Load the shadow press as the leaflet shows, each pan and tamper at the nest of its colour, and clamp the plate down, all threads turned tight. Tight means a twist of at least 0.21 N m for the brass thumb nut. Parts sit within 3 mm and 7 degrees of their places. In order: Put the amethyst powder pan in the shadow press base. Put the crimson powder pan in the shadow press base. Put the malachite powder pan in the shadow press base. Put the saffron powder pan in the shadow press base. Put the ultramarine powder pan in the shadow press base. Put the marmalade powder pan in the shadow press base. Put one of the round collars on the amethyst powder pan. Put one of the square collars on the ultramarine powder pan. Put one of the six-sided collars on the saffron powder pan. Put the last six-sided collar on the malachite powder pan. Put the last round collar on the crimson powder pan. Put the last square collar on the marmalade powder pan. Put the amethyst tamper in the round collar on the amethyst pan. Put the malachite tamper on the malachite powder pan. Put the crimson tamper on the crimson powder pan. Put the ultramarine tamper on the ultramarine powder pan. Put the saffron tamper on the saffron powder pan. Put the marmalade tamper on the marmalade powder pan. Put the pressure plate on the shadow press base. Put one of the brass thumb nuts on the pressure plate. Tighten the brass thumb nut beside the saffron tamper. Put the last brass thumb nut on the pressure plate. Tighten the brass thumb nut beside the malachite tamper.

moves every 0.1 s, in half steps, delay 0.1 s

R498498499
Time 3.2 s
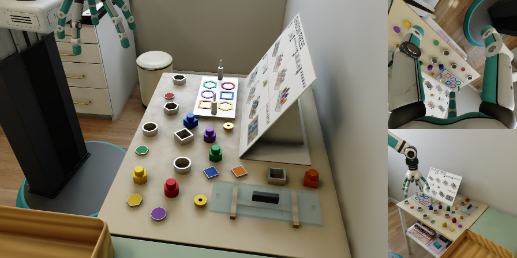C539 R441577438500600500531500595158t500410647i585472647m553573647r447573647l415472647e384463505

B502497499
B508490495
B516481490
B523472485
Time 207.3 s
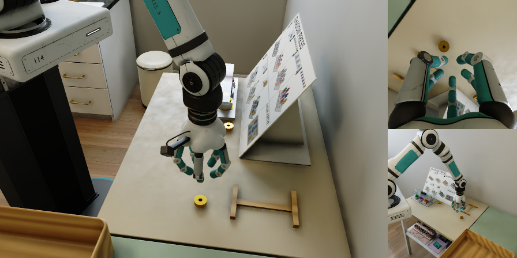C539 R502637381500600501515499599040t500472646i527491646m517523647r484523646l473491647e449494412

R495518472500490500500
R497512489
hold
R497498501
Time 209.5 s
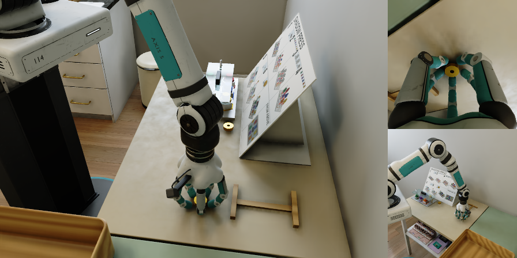C539 R501654374500600500498500600033t500475646i524492647m515520647r486520647l477492647e454506405

Ri495502500m497496500r503495500l506502500
Rt500502499i497501499m497496498r502496498l504502498
Rt500506497i491503496m493491495r506491495l510503495
Rt500510495i486504492m490487491r509487491l515505491
R497494501t500511494i485505491m489486490r510486490l517506490
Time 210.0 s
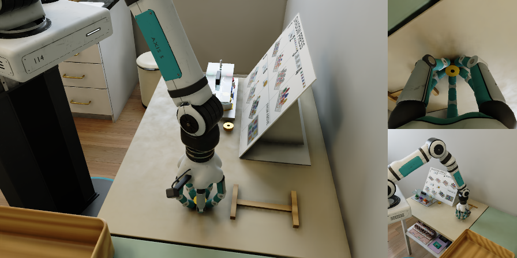C539 R501654374500600500498500600026t500479647i520493647m513517647r488517647l480493647e454506405

R497486501m490487491r510487491
R499478506500496500500m490488492l516505491
R500470516500492500500
R504468531500488500500
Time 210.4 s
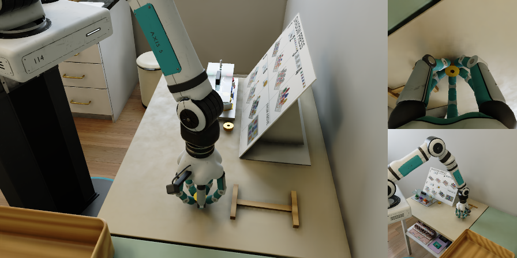C539 R501651375500600500496500600025t500479646i519493646m513516646r488517646l480494647e453504406

R506468548500484500500
R506470565500478500500
R508470577500472500500
R510472583500468500500
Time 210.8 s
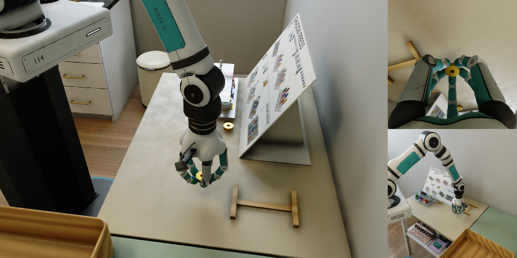C539 R503643389500600499478501598025t500479646i519493646m513516646r488517646l480494647e452496416

R511474581501466498500
R510474578503464499500i487505493m489489492l516504491
R507476576502464501500
R508478575500466500500
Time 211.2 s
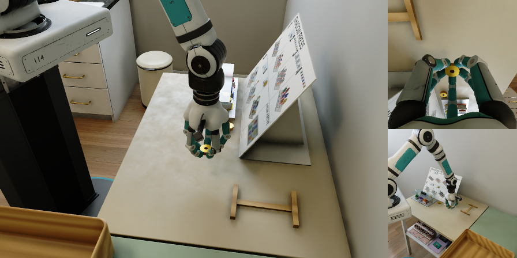C539 R505638407500600499452501588025t500479646i519494646m512516646r488517646l480493647e452490426

R509478573500466500500
R507476572502464501500
R509476573502464501500
R509478573501466498500
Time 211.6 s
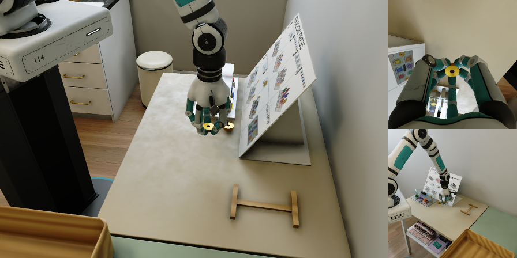C539 R507634422500600499433501574025t500479646i519494646m512516646r488517646l480493647e451487433

R508478575501466498500
R508476577500464500500
R509476580502464501500
R512476584502466501500
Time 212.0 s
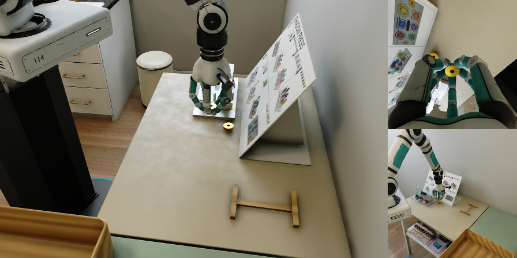C539 R510629439501600499415501553025t500479646i519494646m512516646r488517646l480493647e450484442

R512478588500468500500
R510486583501472498500
R506496569503478499500
R503508545502486501500
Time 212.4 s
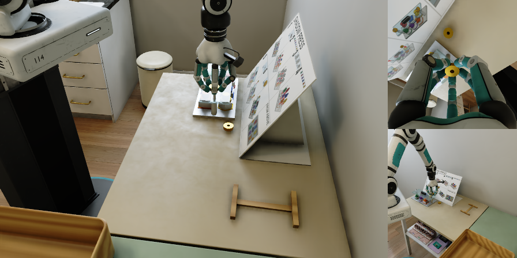C539 R513626459501600499405501530025t500479646i519494646m512516646r488517646l480493647e449484453

R499518518
R498518504
hold
hold
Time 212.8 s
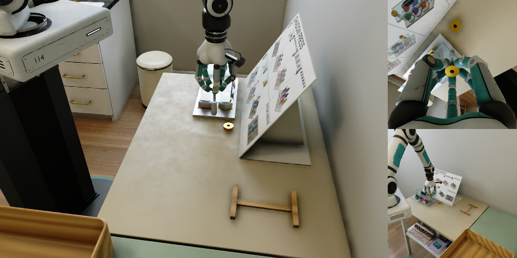C539 R513630462500600500404500528025t500479646i519494646m512516646r488517646l480493647e451486455

hold
R498498499
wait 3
R498500499
R498504499i487503493m489489492r510488492
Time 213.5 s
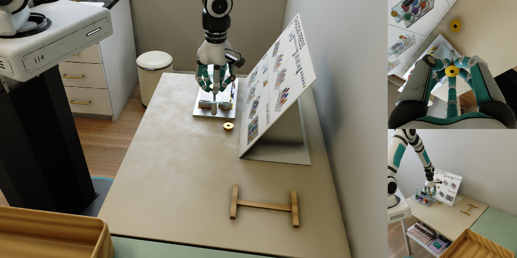C539 R513630462500600500404500528025t500479646i519494646m512516646r488517646l480493647e451486455

R497508496
R497508496
R498508499
R497508501
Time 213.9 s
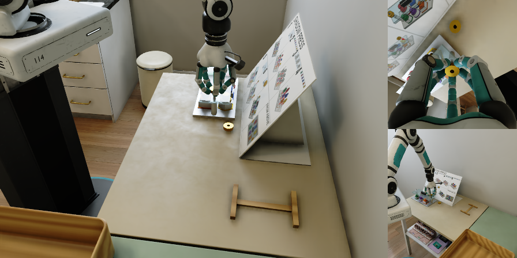C539 R513632462500600500404500528025t500479646i519493646m512516646r488517646l480493647e453487455

R497508501
R496508498
R496508498
R498508499
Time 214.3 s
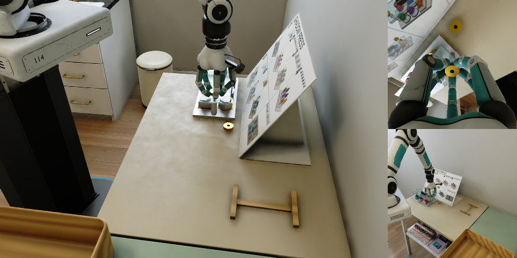C539 R513634462500600500404500528025t500479646i519493646m512516646r488517646l480493647e454489455

R498508499
R497506501
hold
R496502498
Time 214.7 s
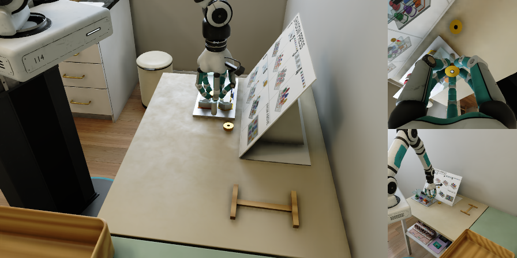C539 R513636462500600500404501528025t500479646i519493646m512516646r488517646l480493647e455489455

hold
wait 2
R496504498500508500500i488504494m489491493r510489493
R496504498500544500500i489504494r509490493l515504492
R496504498500584500500t500509496r509490494
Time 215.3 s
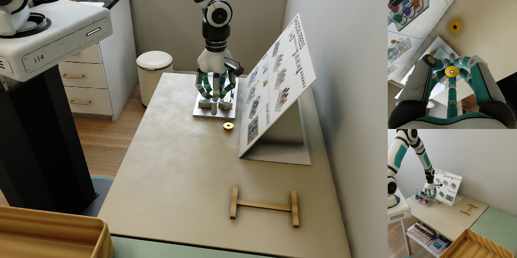C539 R514636462501600500406501535025t500480646i519493646m512517647r488517646l480494647e455489455

R496504498500602500500i489503495m490491494l514503493
R496502500500606500500i490503495
R496504500500606500500
R498504499500606500500
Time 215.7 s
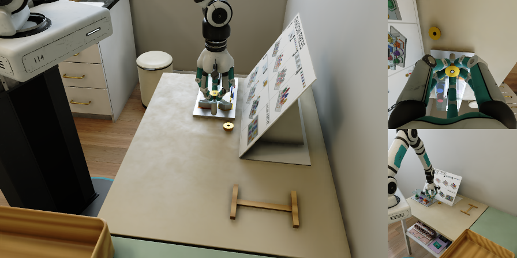C539 R513636462500600500466500594025t500480646i519493646m512517647r488517647l480494647e455489455

R498502499500606500500
R496504498500606500500
R496504498500604500500
R498502499500604500500
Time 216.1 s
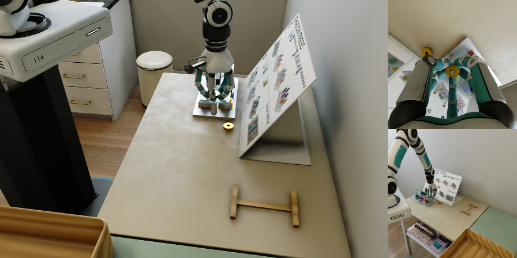C539 R513636462500600500544500590025t500480646i519493646m512517647r488517647l480494647e455490455

R498502499500606500500
R496502498501606498500
R496502498501606498500i490504495r507490494l514502493
R498502499500606500500
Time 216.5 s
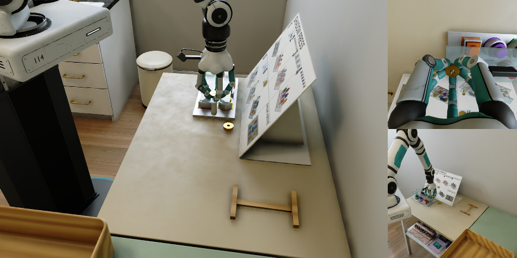C539 R513636462501600500595499531025t500480646i519493646m512517647r488517647l480494647e455489455

R498502499500606500500
R496502498500606500500
R496502498500606500500
R496502498500606500500
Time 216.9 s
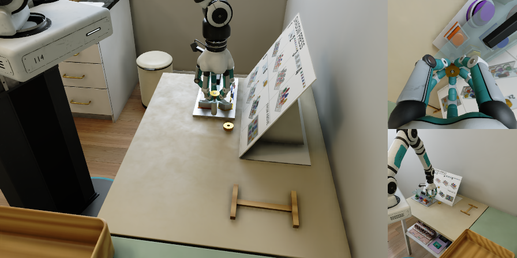C539 R513636462500600500588500452025t500479646i519494646m512517647r488517647l481493647e455490455

R496502498501604498500
R496502498501606498500
R496502498500606500500
R496502498500606500500
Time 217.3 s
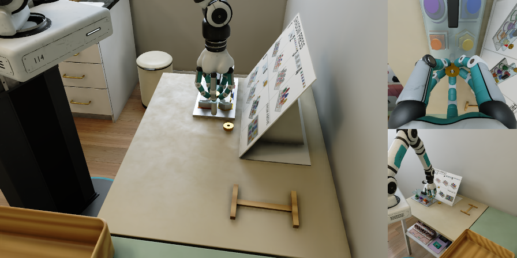C539 R514636462500600500536500407025t500479646i519494646m512517647r488517647l481493647e455489455

R496502498500606500500
R496502498500606500500
R496502498500606500500
R496502498500604500500
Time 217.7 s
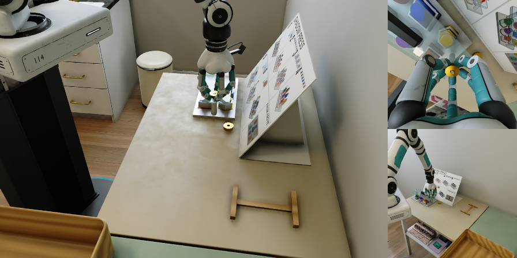C539 R514636462500600500458500409025t500479646i519494646m512517647r488517647l480493647e455490455

R496502498500604500500
R496502498500598500500l513503493
R496502498500562500500
R496502498500522500500
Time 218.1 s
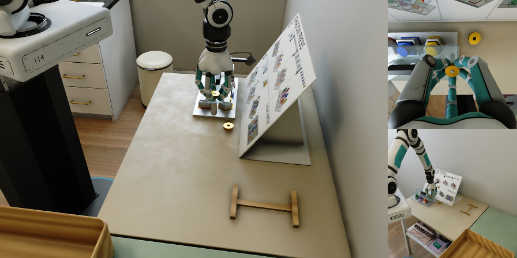C539 R514636462500600500408500460025t500480646i519494646m512517647r488517647l480493647e455490455

hold
hold
Rt500505498i495502498m495495497r504495497l507502497
R496500500500498500500t500501500i499500500m500499500r501500500l501500500
R496500500500488500500t500499500i501500500m500501500r500501500l499500500
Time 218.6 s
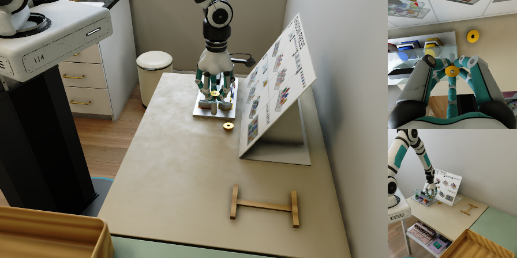C539 R514636462500600500407500464027t500479647i520494646m513517647r487517647l480493647e455490455

R496500500500470500500m500501500r500501500
R496500500500440500500t500499499i501500499m500501499r500501499l499500499
R496500498500414500500i501499500m501501500r499501500
R496498498501402498500t500497500i503498500m502502500r498502500l497499500
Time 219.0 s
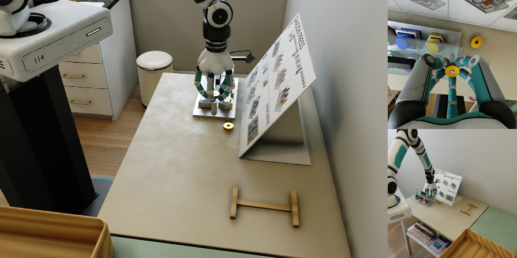C539 R513636462500600500431500428029t500477646i522494646m513519647r487519646l478493647e455490455

R496498498501400498500t500497500i503498500m502502500l496499500
R496498498500400500500t500497500i502499500l498499500
R497498501500400500500t500499500m501502500r499501500l499500500
R497498501500402500500m501501500
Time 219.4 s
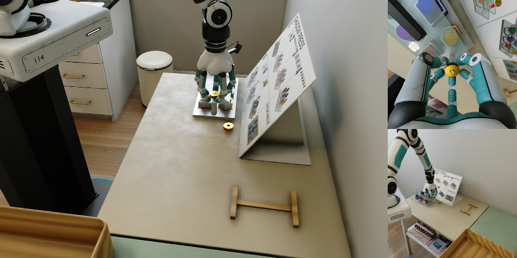C539 R513636462500600500501500400035t500474646i524492646m515521647r485520647l475492647e455490455

R498498499498402499500
R498498499500400500500
R498498499500400500500i501500500
R498498499500400500500
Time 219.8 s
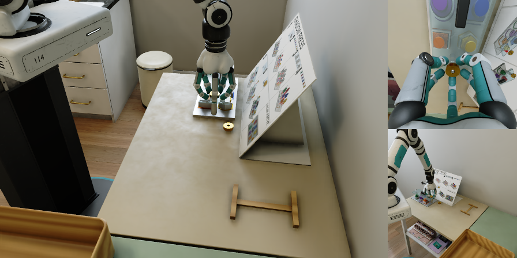C539 R513636462500600500570500429036t500474646i524492646m515521647r485521647l475492647e455490455

R498498499500400500500
R498498499500402500500
R496498498500402500500
R496498500500400500500
